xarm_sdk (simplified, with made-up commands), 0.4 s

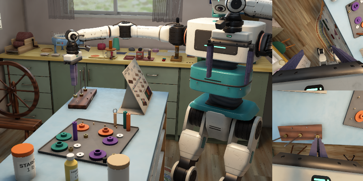R 338 -711 897, 0 0 -100, 94 34 0, 6. L 410 161 1101, 0 0 -100, 0 -100 0, 128. Base. Camera 1489 536 1419, -77 -55 -32, -59 81 1
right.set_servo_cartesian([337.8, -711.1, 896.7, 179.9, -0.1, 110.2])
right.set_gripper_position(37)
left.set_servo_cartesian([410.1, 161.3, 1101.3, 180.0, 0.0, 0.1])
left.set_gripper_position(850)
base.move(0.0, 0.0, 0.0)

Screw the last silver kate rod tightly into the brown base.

right.set_servo_cartesian([329.5, -723.5, 897.2, 179.9, -0.3, 122.1])
right.set_gripper_position(2)
left.set_servo_cartesian([410.1, 161.4, 1101.3, 180.0, 0.0, 0.1])
